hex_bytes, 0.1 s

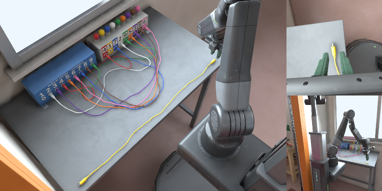R 348 982 869, 13 99 11, 68 -1 -73, 24. Base. Camera 1847, 0 84 54, 100 0 0

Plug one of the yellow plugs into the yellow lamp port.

7DD7FE88281C8137CBC73800800800
